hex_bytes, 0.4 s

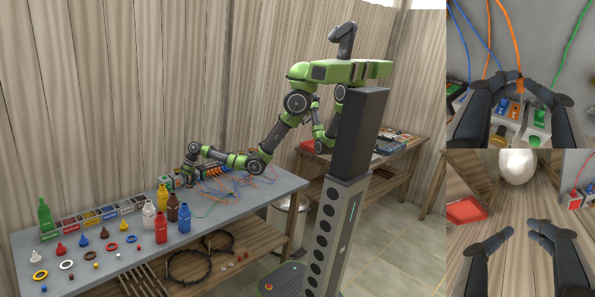R 629 571 1994, -18 90 40, -88 3 -47, 22, tips 0 -20 145, 12 19 147, -12 19 147. L -150 821 1426, 7 98 19, -68 18 -71, 7, tips 0 12 143, 12 -11 146, -12 -12 146. Base. Camera 902, 2 38 93, 100 -5 0

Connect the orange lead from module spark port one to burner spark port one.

800800800800800800D3B80080080080080080080080080061984390395F896A6DFFF8007B57CE8008497DB80083D7E7800800800
